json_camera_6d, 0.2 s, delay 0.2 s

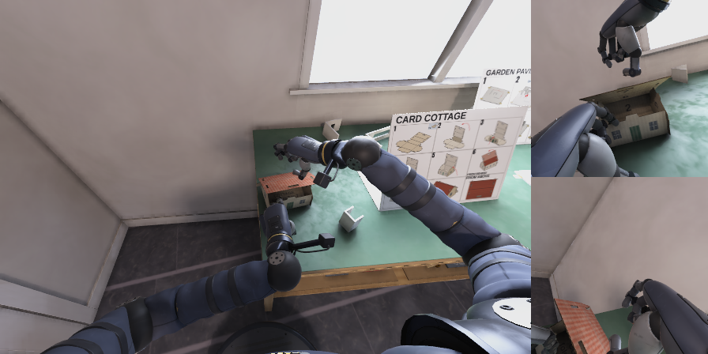R 61 -30 611, -27 43 86, -70 -70 13, 28, tips 16 17 106, 16 76 107, 6 44 74, -10 40 66, -21 39 59. L 63 115 619, 28 16 95, 37 89 -26, 53, tips 15 0 125, 15 -93 125, 6 -44 74, -10 -40 66, -22 -39 59. Base. Head -10 49. Camera 590, 0 -66 -75
{"right": {"position": [0.061, -0.030, 0.611], "rotation": [-0.659, 0.568, -0.494, -0.700, -0.703, 0.127], "gripper": 0.028, "thumb": [0.016, 0.017, 0.106], "index": [0.016, 0.076, 0.107], "middle": [0.006, 0.044, 0.074], "ring": [-0.010, 0.040, 0.066], "little": [-0.021, 0.039, 0.059]}, "left": {"position": [0.063, 0.115, 0.619], "rotation": [0.885, -0.426, -0.190, 0.372, 0.890, -0.264], "gripper": 0.053, "thumb": [0.015, 0.000, 0.125], "index": [0.015, -0.093, 0.125], "middle": [0.006, -0.044, 0.074], "ring": [-0.010, -0.040, 0.066], "little": [-0.022, -0.039, 0.059]}, "base": [0.000, 0.000, 0.000], "head": [-0.177, 0.850]}

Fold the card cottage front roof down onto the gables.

{"right": {"position": [0.061, -0.028, 0.613], "rotation": [-0.658, 0.567, -0.495, -0.701, -0.702, 0.127], "gripper": 0.028, "thumb": [0.016, 0.017, 0.106], "index": [0.016, 0.075, 0.107], "middle": [0.006, 0.044, 0.074], "ring": [-0.010, 0.040, 0.065], "little": [-0.021, 0.040, 0.059]}, "left": {"position": [0.062, 0.112, 0.617], "rotation": [0.884, -0.428, -0.186, 0.373, 0.888, -0.270], "gripper": 0.052, "thumb": [0.015, 0.000, 0.125], "index": [0.015, -0.090, 0.126], "middle": [0.006, -0.044, 0.074], "ring": [-0.010, -0.040, 0.067], "little": [-0.022, -0.039, 0.060]}, "base": [0.000, 0.000, 0.000], "head": [-0.177, 0.850]}
